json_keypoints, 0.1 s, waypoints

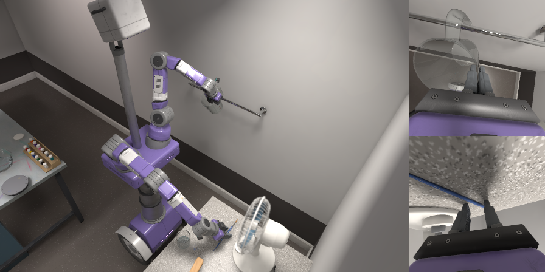R 682 -48 18, 31 59 -74, -88 47 0, 33. L 209 481 344, -7 54 -84, 100 4 -5, 7. Camera 1015 -709 1378, -44 59 -68, 79 62 2
{"right": {"points": [644.0, -119.0, 107.3, 705.0, -60.1, 18.3, 658.1, -35.4, 18.3]}, "left": {"points": [217.5, 416.1, 444.2, 222.8, 481.8, 343.1, 195.6, 480.7, 344.6]}}

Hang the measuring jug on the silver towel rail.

{"right": {"points": [644.7, -119.2, 107.4, 690.6, -52.2, 18.4, 672.8, -43.0, 18.5]}, "left": {"points": [218.1, 416.1, 444.9, 219.1, 481.3, 343.7, 199.2, 480.3, 344.8]}}
